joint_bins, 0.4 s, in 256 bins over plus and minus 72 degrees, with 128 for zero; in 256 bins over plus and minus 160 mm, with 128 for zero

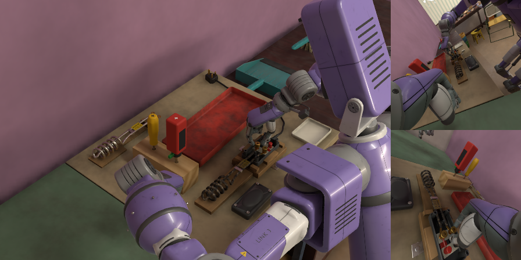R joints 112 51 -89 129 64 -57 32, 434 -50 904, 0 0 -100, 62 78 0, 7, tips 14 31 124, 15 63 125, 7 44 65, -10 42 56. L joints 109 106 -73 119 126 -73 -59, 329 359 982, 0 0 -100, -36 93 0, 0, tips 21 -44 80, 17 -46 124, 6 -44 75, -10 -40 66. Torso joints 375. Base. Camera -335 856 1926, 58 -50 -64, -64 -77 2

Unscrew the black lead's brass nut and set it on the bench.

129 128 127 126 134 131 119 3 129 133 129 128 128 128 128 128 132 128 127 132 128 128 128 128 128 128 128 0 128 128 128 128 128 128 128 128 128 128 128 128 128 128 128 128
